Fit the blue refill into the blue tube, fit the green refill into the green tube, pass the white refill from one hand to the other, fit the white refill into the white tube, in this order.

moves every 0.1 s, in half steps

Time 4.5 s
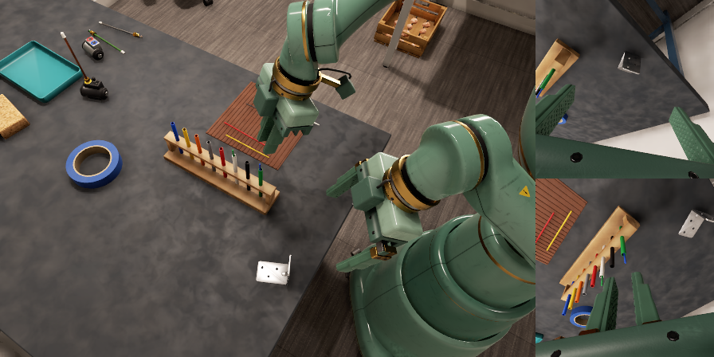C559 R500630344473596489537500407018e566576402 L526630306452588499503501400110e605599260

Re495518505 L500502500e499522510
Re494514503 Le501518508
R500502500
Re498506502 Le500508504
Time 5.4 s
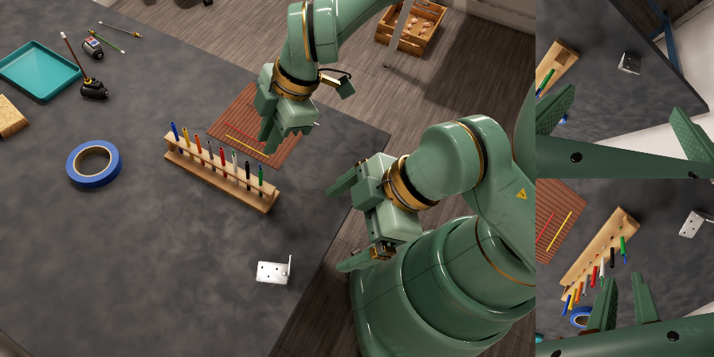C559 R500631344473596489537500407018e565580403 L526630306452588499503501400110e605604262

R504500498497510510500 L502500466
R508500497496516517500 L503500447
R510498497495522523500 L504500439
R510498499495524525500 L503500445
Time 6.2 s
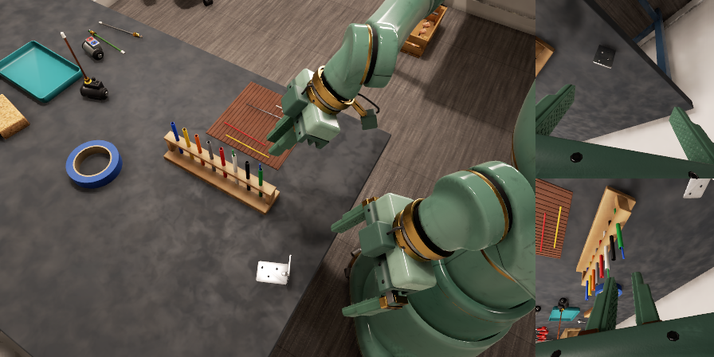C559 R503630344444583495509501400018e576588405 L526630291452588499503501400110e608604250

R506498497498512514500
R502498500499506508500
R502500500
hold
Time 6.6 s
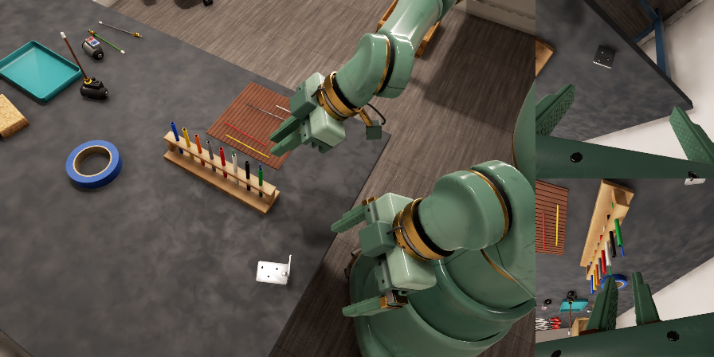C559 R504630343438579498503500400018e578590404 L526630291452588499503501400110e608604250

hold
R494510499
R488522500
R486528500
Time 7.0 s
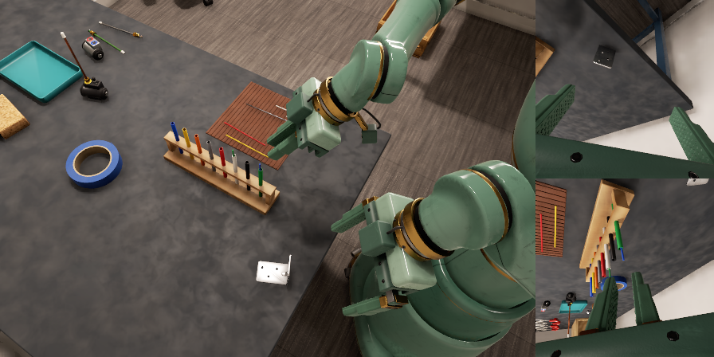C559 R502633343438579498503500400018e578590404 L526630291452588499503501400110e608604250

R486530500
R486530500
R486530500
R486530498
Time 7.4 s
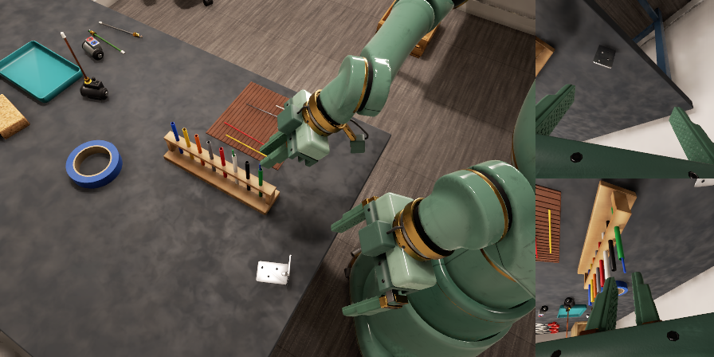C559 R499639343439579498503500400018e577590402 L526630291452588499503501400110e608604250

R486528498
R486526500
R488522500e489496493
R494514499
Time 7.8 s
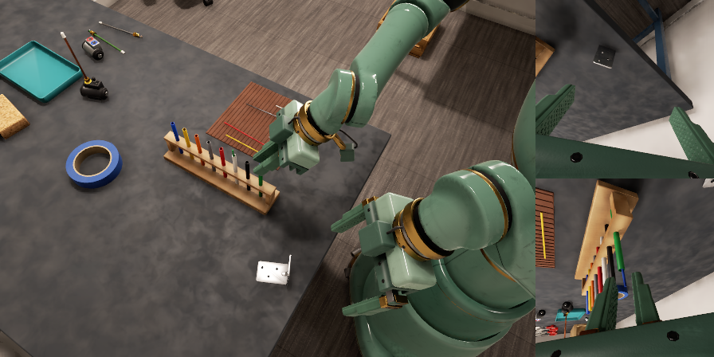C559 R496645343438579498503500400018e575590399 L526630291452588499503501400110e608604250

hold
hold
R500500502500500500482
R500500502
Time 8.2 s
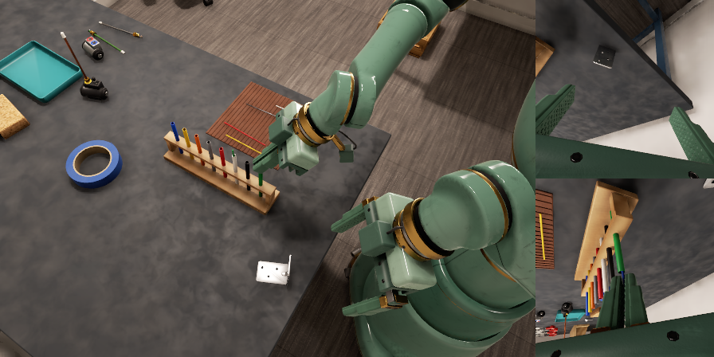C559 R496645343438579498503500400002e575590399 L526630291452588499503501400110e608604250

hold
hold
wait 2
R500480500
R500460500
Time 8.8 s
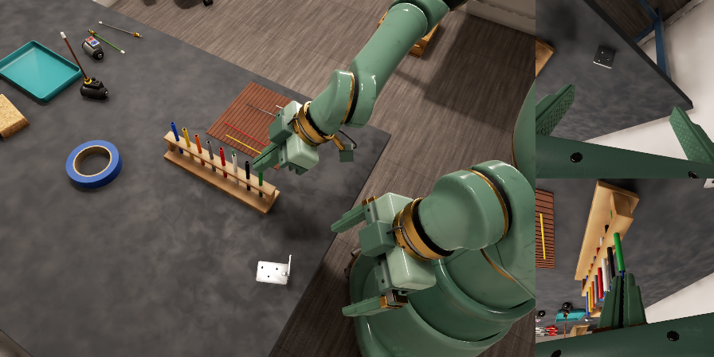C559 R496644343438579498503500400002e575589400 L526630291452588499503501400110e608604250

R500436498
R502420498
R500414500e485486510
R500420500
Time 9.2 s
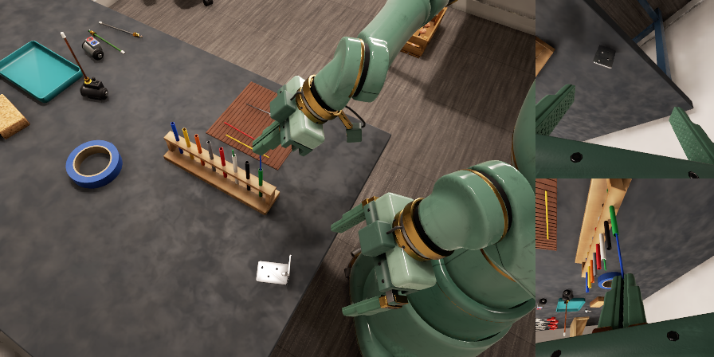C559 R496631343438579498504500400001e574588402 L526630291452588499503501400110e608604250

R500434500
R498442500
R495448505500502500500
R487452512
